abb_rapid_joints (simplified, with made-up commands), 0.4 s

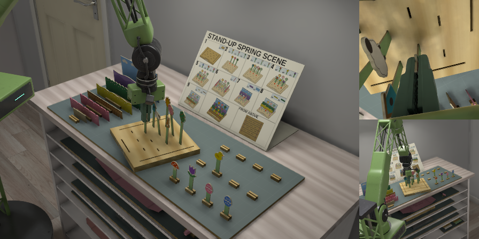R joints -14 38 124 -5 21 63, 677 141 67, -4 -4 -100, -71 -70 6, 2. Torso joints 696. Base. Camera 1149 -917 806, -27 80 -53, 95 32 1
MoveAbsJ [-13.5,37.9,124.3,-4.9,20.8,63.5], v10, fine, tool0;
g_MoveTo 2.0;
Set_torso [696.5];
Set_base [0.0,0.0,0.0];

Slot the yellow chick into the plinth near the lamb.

MoveAbsJ [-13.5,38.0,124.3,-4.9,20.7,63.4], v10, fine, tool0;
g_MoveTo 16.0;
Set_base [0.0,0.1,0.0];
